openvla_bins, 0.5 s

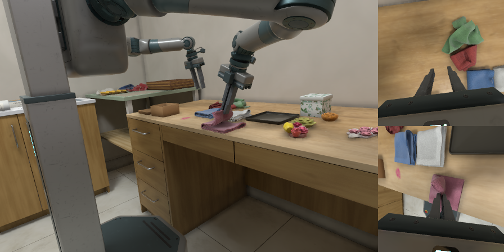R 143 -64 893, -18 83 53, 59 52 -62, 6. L 69 -241 1375, 28 91 31, 62 8 -78, 42. Base. Camera 962, -9 -97 -23

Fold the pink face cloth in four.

138 146 122 139 125 135 10 128 128 128 128 128 128 84 128 128 128
